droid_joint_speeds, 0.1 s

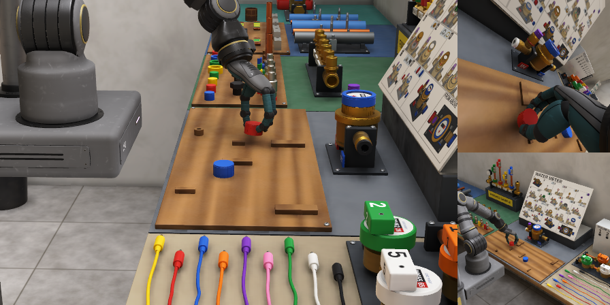R joints -90 38 -67 130 -5 29 79, 398 69 863, -7 -6 -100, 69 -72 -1, 26, tips 13 19 104, 20 57 105, 5 58 105. Torso joints 531. Base. Camera 389 -1261 1264, -3 95 -32, 100 3 0

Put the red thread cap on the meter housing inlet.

[0.35, 0.11, 0.32, -0.45, -0.14, 0.38, -0.52, 0.87, 0.000, 0.000, 0.000, 0.000, 0.000, 0.000, 0.000, 0.000, 0.000, 0.000, 0.000, 0.000, 0.00]
